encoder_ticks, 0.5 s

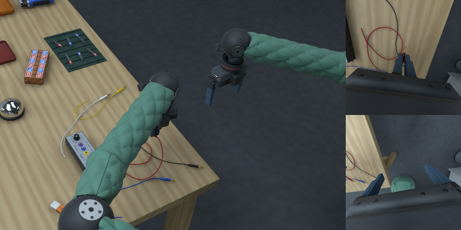R joints 98 41 -86 93 96 -99 53, 836 -203 161, 0 0 -100, 0 -100 0, 110. L joints 100 27 -98 88 94 -83 51, 875 35 82, 10 -2 -99, -17 -99 0, 7. Torso joints 466. Camera 83 742 1214, 51 -50 -70, -60 -79 12
3163,2518,1069,3111,3142,926,2648,110,3187,2354,934,3049,3120,1105,2627,7,466

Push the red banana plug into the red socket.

3163,2519,1070,3111,3142,926,2648,110,3179,2361,950,2948,3258,976,2697,0,466
